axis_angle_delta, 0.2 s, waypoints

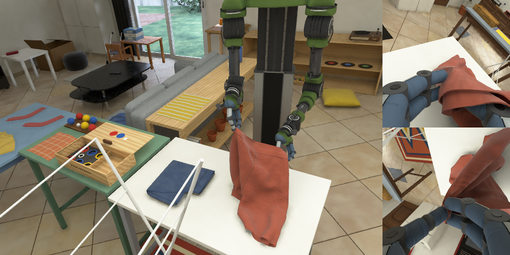R 647 -94 1161, 59 23 -78, -81 25 -54, 0, tips 0 -6 141, 12 7 144, -12 7 145. L 577 136 970, 88 19 -44, 40 -80 45, 0, tips 0 5 142, 12 -7 144, -12 -6 144. Base. Camera 1729 155 1852, -79 -33 -52, -34 94 -9

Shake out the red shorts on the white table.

right position: 0.5 -1.3 0.5; rotation: 0.29 -0.96 0.00 2.7; thumb: 0.0 2.0 -1.2; index: 0.0 -1.7 -0.8; middle: 0.0 -1.7 -0.9
left position: 0.9 1.3 3.3; rotation: 0.58 -0.50 -0.65 8.5; thumb: 0.0 -1.9 -1.1; index: 0.0 1.7 -0.8; middle: 0.0 1.6 -0.8
